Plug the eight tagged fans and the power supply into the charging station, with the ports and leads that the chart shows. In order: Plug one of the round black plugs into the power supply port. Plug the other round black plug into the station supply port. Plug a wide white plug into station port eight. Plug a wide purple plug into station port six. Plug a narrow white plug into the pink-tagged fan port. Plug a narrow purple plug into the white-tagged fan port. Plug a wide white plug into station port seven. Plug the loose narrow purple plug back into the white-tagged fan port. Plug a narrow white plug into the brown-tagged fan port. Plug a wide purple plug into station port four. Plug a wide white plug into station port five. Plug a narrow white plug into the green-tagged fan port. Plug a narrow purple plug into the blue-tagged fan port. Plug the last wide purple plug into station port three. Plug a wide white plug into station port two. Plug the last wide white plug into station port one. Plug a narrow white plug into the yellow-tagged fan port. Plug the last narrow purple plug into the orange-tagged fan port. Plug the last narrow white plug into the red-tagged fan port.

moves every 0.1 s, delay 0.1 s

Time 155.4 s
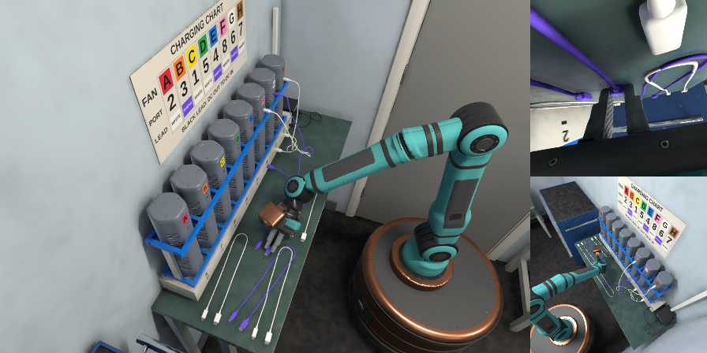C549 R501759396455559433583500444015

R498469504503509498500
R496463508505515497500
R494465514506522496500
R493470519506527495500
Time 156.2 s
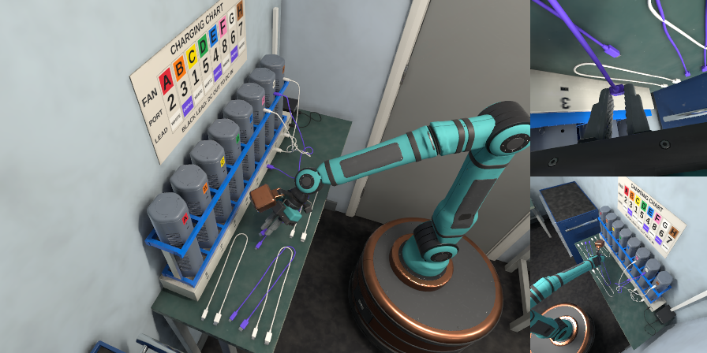C549 R497742405437570465548499412015

R497497527502527499500
R498500527501525500500
R500503526501523501500
R500505525500522502500
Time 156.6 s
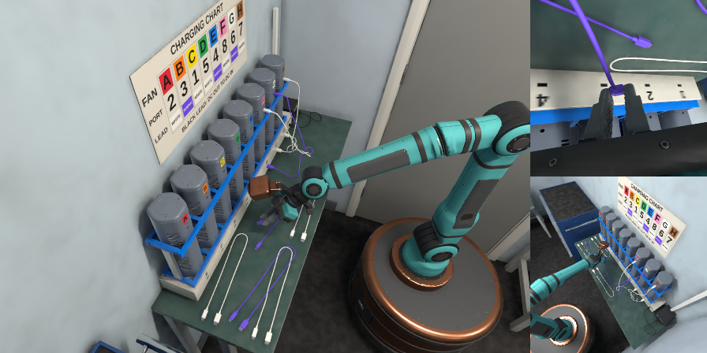C549 R495742415431571488517500401015

R501507524500520503500
R501509524500519504500
R501510524501518504500
R502511523501517505500
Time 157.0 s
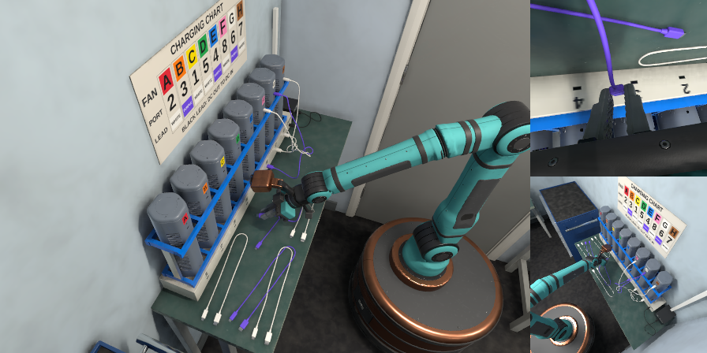C549 R495745423427568505493499400015

R501511523502516505500
R499512523502515506500
R496513524502514506500
R491514523502512507500
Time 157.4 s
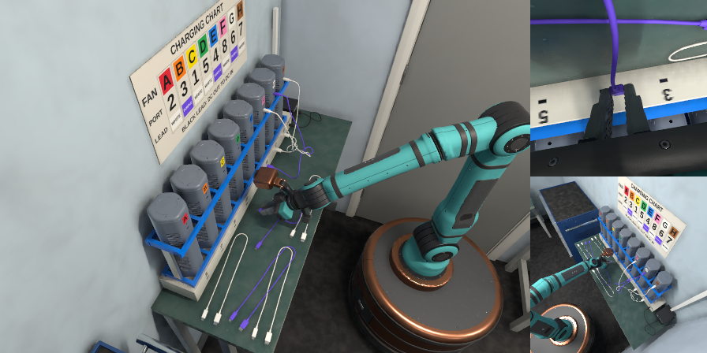C549 R495750432425563522472500404015

R487511521502510506500
R485507516
R488502510
R493499505500501501500
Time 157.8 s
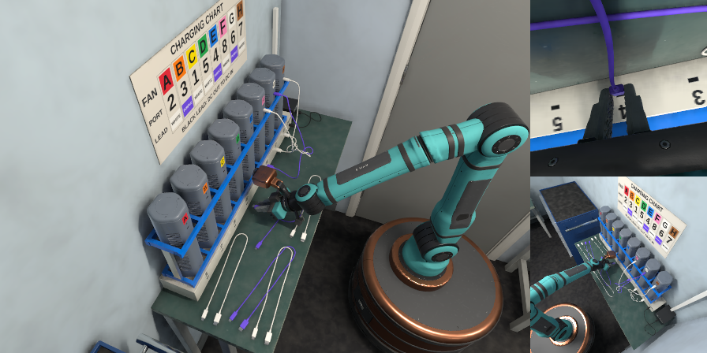C549 R490753438425559529464500407015

hold
hold
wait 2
R499499502
R497499503
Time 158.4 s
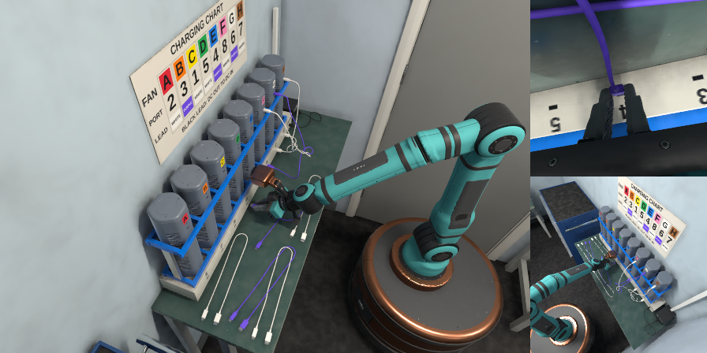C549 R489753439424558530463500407015

R495499503
R495499503
R495499503
R495498503
